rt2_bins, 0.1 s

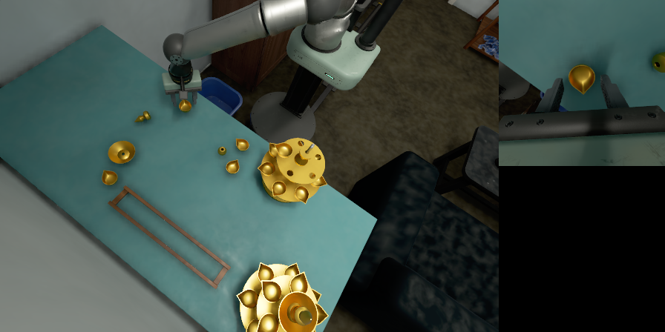R 589 -223 52, 0 0 -100, 78 -63 1, 55. Camera 968 187 808, -39 -12 -91, -58 80 15

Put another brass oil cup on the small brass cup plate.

0 128 128 122 128 128 128 127
